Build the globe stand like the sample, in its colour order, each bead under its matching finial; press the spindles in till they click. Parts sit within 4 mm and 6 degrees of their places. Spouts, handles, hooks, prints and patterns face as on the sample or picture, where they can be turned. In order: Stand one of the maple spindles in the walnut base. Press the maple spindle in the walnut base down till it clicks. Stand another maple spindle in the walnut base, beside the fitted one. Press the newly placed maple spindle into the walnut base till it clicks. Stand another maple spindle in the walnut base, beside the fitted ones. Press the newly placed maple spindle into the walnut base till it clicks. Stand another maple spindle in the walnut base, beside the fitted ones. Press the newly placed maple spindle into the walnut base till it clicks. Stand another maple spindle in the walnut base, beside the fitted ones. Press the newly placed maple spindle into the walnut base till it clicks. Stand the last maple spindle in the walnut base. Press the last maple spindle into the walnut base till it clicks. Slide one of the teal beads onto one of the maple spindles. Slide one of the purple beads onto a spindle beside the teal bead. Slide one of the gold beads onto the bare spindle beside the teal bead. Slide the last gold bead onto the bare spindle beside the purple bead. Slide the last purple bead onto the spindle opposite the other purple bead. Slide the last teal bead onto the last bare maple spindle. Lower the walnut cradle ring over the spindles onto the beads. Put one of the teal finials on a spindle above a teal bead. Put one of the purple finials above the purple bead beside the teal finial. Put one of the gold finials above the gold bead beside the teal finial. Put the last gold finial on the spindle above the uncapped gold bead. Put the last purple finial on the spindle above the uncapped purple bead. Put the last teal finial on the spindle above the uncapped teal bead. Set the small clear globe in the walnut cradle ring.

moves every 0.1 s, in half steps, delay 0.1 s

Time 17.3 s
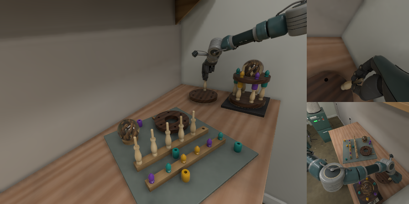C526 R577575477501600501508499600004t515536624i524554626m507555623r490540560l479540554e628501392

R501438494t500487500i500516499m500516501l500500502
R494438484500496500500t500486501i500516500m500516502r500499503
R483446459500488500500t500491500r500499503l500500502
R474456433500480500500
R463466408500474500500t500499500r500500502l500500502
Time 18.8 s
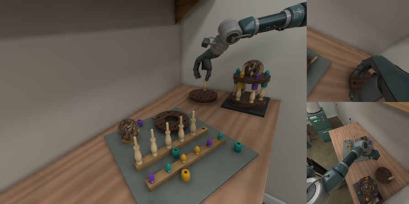C526 R554557422500600501449499586038t515520624i524573626m507573625r490540566l479540559e648496387

R451514387498462499500
R451516387498462499500
R453516388499462502500
R453514388499462502500
R453514388500462500500
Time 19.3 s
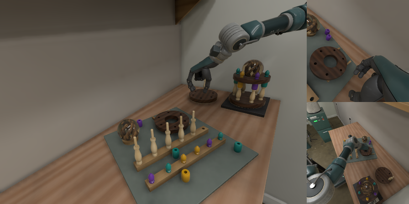C526 R542560395500600501423500564038t515520624i524573626m507573625r490540566l479540559e643497389

R452514390500462500500e444486516
R456514398500466500500e445484514
R467510419499474502500e454490510
R478508442497482501500
R491502472
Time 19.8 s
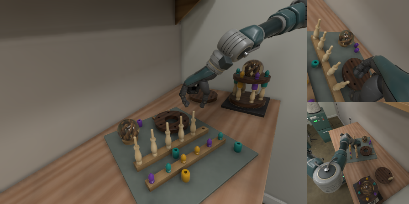C526 R532564371500600500408500540038t515520624i524573626m507573625r490540566l479540559e630496392

hold
R501500498500500500500
hold
Rt500502500i500497500m500498500
R500512496t500505500i500494500m500495500
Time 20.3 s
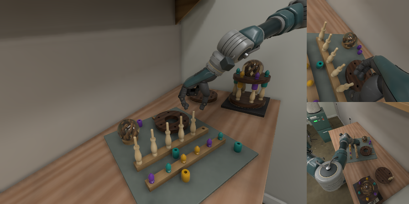C526 R531564369500600500407500538037t515520624i524573626m507573625r490540566l479540559e629496392

R502530496t500505500m500495500
R501546498t500505500i499494500m500495500
R501550498503500499500t500504500i499494500m500495500
R501548498t500504500i500494500m500495500
R502542496t500505500i500494500m500495500
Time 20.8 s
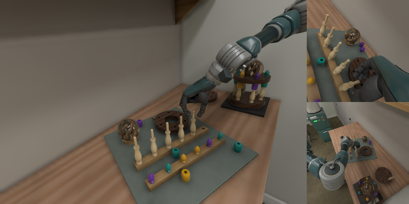C526 R531573369500600501407500538022t515527625i523564626m507565625r490540566l479540559e627499392

R501526498t500505500i500494500m500495500
Rt500505500i500494500m500495500
Rt500505500i500493500m500494500
Rt500503499i500498499m500498499
Rt500509497i499497498m499497498r500500498l500500499
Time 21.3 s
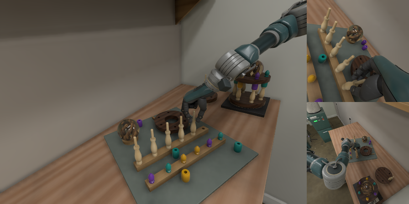C526 R531578370500600501407500538011t515531625i524556627m507559626r490540566l479540559e626502392

Rt501515495i498495497m499495497r500500497l500500497
Rt501515495i498494497m499494497
Rt501515495i499492497m500492496r500500497l501500497
Rt501514496m500492497r500500497
R500494496l501501498
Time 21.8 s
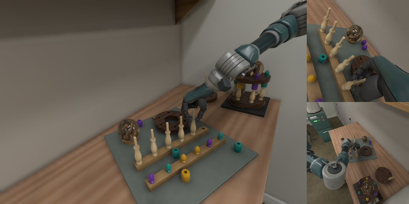C526 R532578370500600501407500538009t515534624i524556625m506559625r490540562l479540556e626502392

R500482496r500501497l500500498
R501470498
R500462500i498494498r500501497l500500498
R506458507500502500500
R514456522500506500500
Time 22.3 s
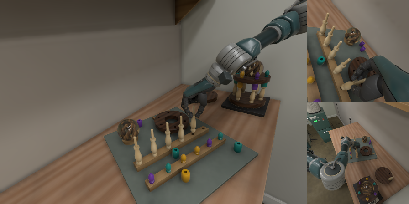C526 R531572370500600501407500538009t515534624i524555625m506560626r490541558l478540553e627500392

R527460541500514500500r500501498l500501499
R538476561500526500500
R545492578500534500500e552494489
R553502590501538498500m499491496r500502499l500501499e552496487
R558502595501540498500e551496486
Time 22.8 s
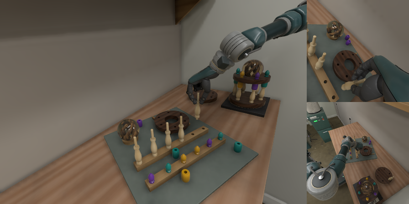C526 R540566384500600500416500555009t515534624i524555625m506560626r490542556l478541552e637497391

R559502597503540499500
R559502597503540499500
R559502597501538498500
R557502597501540498500
R557500597503540499500
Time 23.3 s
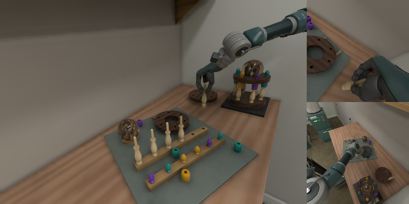C526 R554567410502600500439501580009t515534624i524555625m505559626r490543555l478542551e648497387

R557502597503538499500
R559502597503538499500
R559502597501538498500
R559500597501540498500e493496506
R557500597503540499500e489494506
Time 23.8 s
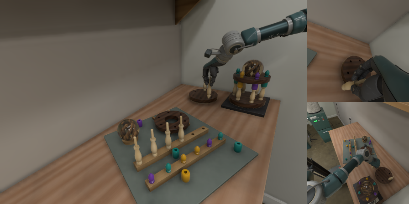C526 R568568435503600500469501595009t515534624i524555625m505559626r490543555l478542551e652498386

R557500597503540499500
R555500591503538499500
R549500584503538499500
R542506568503532499500
R529518546501520498500
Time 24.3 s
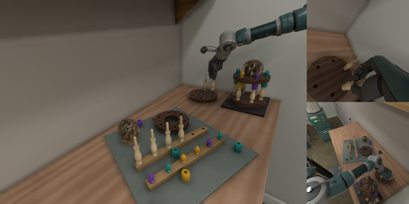C526 R582568459503600500503500600009t515534624i524555625m505559626r490543555l478542551e647497388

R517524525
R507514508
R503504499
hold
hold
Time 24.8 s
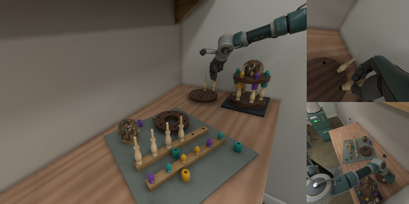C526 R585572464504600500509500600009t515534624i524555625m505559626r490543555l478542551e644498389

R500508496502500501500
R500516496
R500518496502500501500
R499514497
R499514497
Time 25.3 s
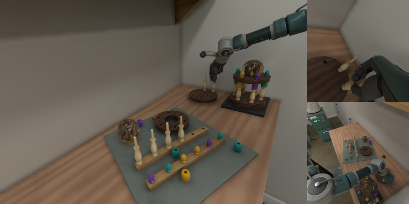C526 R585575464503600501509499600009t515534624i524555625m505559626r490543555l478542551e643499389

R502514496
R502510496
hold
hold
R502502496t500511497i498495499m500493497
R499504497t500504499i499498500m500498499
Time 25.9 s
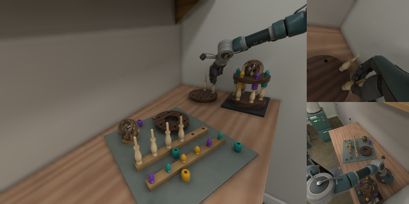C526 R585577464503600501509499600009t515534624i524555625m505559625r490543555l478542551e642500389

Rt500499500i500501500m500501500
R502502496t500499500m500501500
R505488494498500504500t500498500i500502500m500502500
R506472492499500506500t500498500i500503500m500502500
R505472494t500497500i500504500m500503500
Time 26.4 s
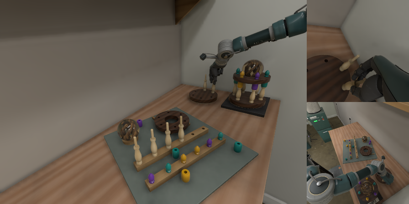C526 R585577464502600500509499600013t515531625i524557626m505562626r490543555l478542551e643500389

R501486494501500503500t500498500i500505500r500499501l500499501
Rt500500499i500505500r500499502
Rt500501500i500503500m501500500r500498506l501498505
Rr500499504l501499503
Rr500498506l501499506
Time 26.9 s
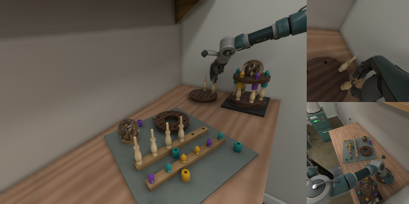C526 R585574464500600501509499600019t515530624i524563625m506564626r490542560l478540554e645499388

Rt500502500i500498500m500498500r500499506l501499505
R502500496t500505500i500495500m500494500
R502502496t500505500i500495500l500500502
Rt500505500i500494500m500494500
R499502497t500505500i500494500m500494500
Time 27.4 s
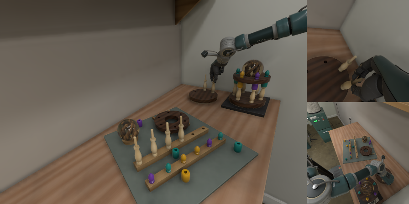C526 R585575463500600501509499600009t515534625i524559626m506558626r490540566l479539560e645499388

R499502497t500505500i500494500m500494500
R500504496t500505500i500494500m500495500
R500510496t500502499i499498499m500499499
R500520496t500507497i499497498m500498498r500500499l500500499
R499526497t501512495i498495497m500497498r500500497l500500497
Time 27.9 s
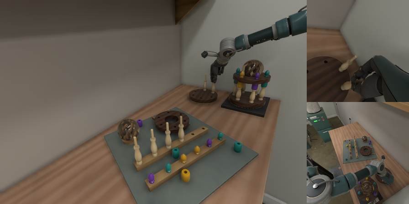C526 R585576464500600501509499600000t515537625i524552626m506551624r490540566l479539560e645499388

R502530496t502515495m500497499l501500497
R498534495t502514495i498494498m500496499r500500497
R498538495r500500497l501501497
R498540495
Rr500500497l500500498
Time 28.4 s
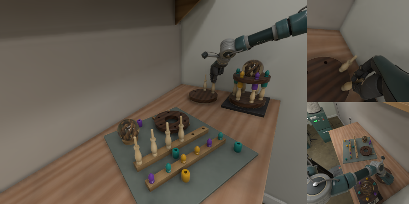C526 R585576464499600503509498600000t514539624i524552625m506550623r491540562l479540556e644500389

Rr500500497l500500498
hold
Rr499501497l500501498
R499534493t501509498i499497499m500498500r500500499l500500499
R501518494t500502500i500499500m500499500r500500501l500500501
R501506494t500499500i500501500m500501500
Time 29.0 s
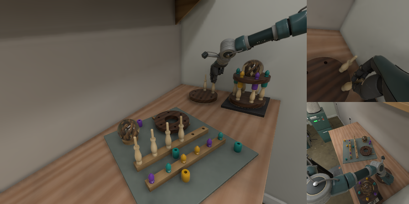C526 R585576464499600502509498600000t514538624i524552625m506549623r490541557l479541552e643500389

R501500494t500498500i500502500m500502500
R499490493t500497500i500503500m500503500
R499470493t500497500i500504500m500503500e504486500
R499452493t500492500i501510500m500510501r500500502l500500501
R501440494t500488500i500514500m500518501r500500504l500500503
